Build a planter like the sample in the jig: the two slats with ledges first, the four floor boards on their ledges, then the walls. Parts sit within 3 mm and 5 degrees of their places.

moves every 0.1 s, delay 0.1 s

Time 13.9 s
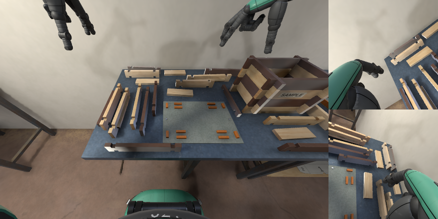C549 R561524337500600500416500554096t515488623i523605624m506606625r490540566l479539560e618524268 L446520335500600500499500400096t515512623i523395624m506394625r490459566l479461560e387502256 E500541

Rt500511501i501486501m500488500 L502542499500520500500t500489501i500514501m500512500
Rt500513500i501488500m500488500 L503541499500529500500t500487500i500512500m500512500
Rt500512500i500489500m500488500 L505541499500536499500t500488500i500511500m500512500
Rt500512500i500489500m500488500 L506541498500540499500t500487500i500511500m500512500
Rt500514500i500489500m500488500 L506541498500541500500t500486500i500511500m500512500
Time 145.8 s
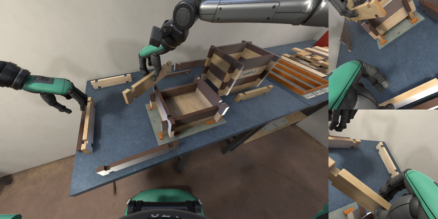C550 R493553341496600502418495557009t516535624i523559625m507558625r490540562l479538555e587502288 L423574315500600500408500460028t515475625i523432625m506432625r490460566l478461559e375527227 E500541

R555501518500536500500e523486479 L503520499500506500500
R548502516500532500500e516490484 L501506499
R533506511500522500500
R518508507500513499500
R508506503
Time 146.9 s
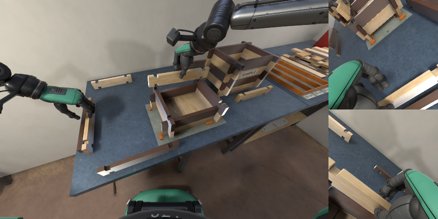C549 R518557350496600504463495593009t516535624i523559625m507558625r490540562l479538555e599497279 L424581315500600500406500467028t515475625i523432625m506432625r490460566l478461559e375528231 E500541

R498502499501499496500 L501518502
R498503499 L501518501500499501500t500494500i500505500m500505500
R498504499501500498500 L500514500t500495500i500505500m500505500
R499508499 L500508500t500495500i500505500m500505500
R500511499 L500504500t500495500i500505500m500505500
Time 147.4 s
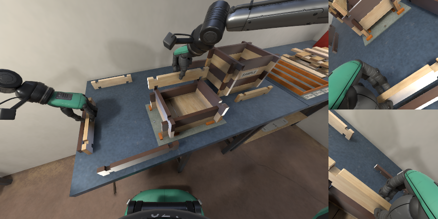C549 R517558350501600505462496592009t516535624i523559625m507558625r490540562l479538555e598496279 L424588315499600500406499466015t515468625i523438625m506438625r490460566l478461559e375528232 E500541

R500512500 Lt500498499i500501499m500501499
R501510500 Lt501490496i499504498m500504498r500500499l501499499
R500509500 Lt502481493i499507497m499507496r500500497l501500497
R500507500 Lt502477491i498511496m499510495l501500497
R500504500e499499500 Lt502479492r500500497l501500497
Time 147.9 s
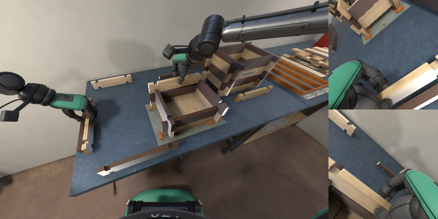C549 R517564350501600505462496592009t516535624i523559625m507558625r490540562l479538555e597498281 L424590316499600500406499466010t515465624i523440625m506440625r490460565l479461558e375528232 E500541

Re499497499 Lr500500497l501500497
Lr500500497
Lr500500497l500500498
Ll501501500
hold
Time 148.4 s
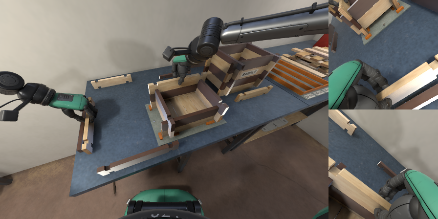C549 R517565350501600505462496592009t516535624i523559625m507558625r490540562l479538555e597497281 L424589316499600500406499466009t515464624i523441625m506441625r491460560l480462554e375528232 E500541

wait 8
Rt501511496i499495498m499494497
R500499500t500499500i500499500m500499500 L500498500
Ri500501500m500501500 L500493500
Rt500499500i500502500m500502500 L502485500
Rt500499500i500502500m500502500 L508476499500499499500
R501498499t500498500i500503500m500503500 L517469499500498499500
R501492499t500492500i500507500m500509500r500500502l500500501 L532466499500495500500
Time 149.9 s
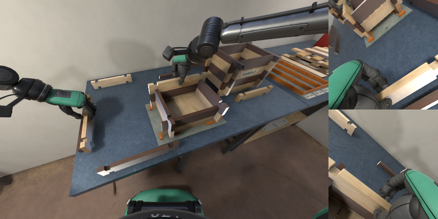C549 R517564350501600505462496592014t516532624i523561625m507560626r490540562l479538555e597497281 L425584315499600500406499466009t515464624i523441625m506441625r491460560l480462554e375528231 E500541

R500485500t500494500l500500503 L547466499500492500500
R500477501i501504500r500500502 L557466499500488500500
R501473501r500500502l500501503 L562466498500485499500
R507477500i501501500r500500502 L564466498501483499500e507489533
R517484501 L565468497500481499500e512483541
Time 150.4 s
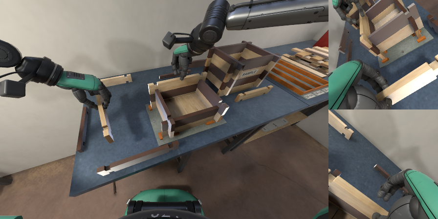C549 R517556350501600505462496592028t515526624i524567625m507569626r490540564l479538558e598495279 L450566315499600500413499450009t515464624i523441625m506441625r491460560l480462554e376525240 E500541

R532487503499500500500l500500501 L565472497500478499500e518480548
R547488504e527506479 L565480498500475499500e527476554
R557488506499501501500 L565489498500472499500e538474558
R561486506499501501500 L565494498501470498500e551471559
R563487505498501500500 L565499497501468499500e566471559
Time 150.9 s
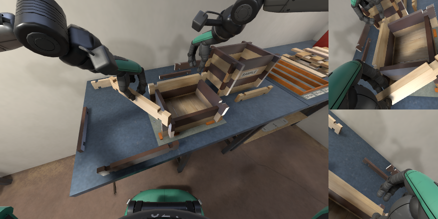C549 R536548352501600505462496593028t515525624i524568625m507569626r490540566l479539559e609497270 L484553314499600501441500419009t515464624i523441625m506441625r491460560l480462554e389514266 E500541

R563487505499501500500 L564500498501466499500e582471553
R563491506499501500500 L565500498501463499500e593474543
R563495506499501500500 L564500498501462499500e598479529
R563497506499501500500 L557501497501465499500e591487515
R563499506499501500500 L547504497501470500500e576496505
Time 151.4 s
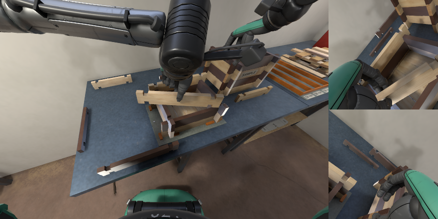C549 R570543356500600503464497593028t515525624i524568625m507569626r490540566l479539559e620505259 L518553314500600502501502400009t515464624i523441625m506441625r491460560l480462554e433500291 E500541

R562499505499501500500 L530506498500480500500e550500500
R561501505499501500500 L515508499500489499500
R560504506499501500500 L505505499
R558510506499501500500
R548516505
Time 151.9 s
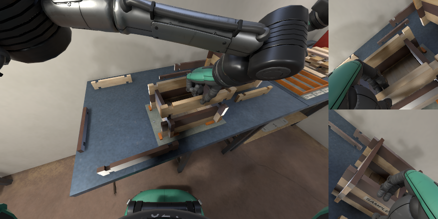C549 R604544359499600501466499594028t515525624i524568625m507569626r490540566l479539559e624511255 L533557313499600503534503406009t515464624i523441625m506441625r491460560l480462554e456500293 E500541

R536523503
R520528501
R508532500
R502538500e501508499
R500542499499500500500e501507499
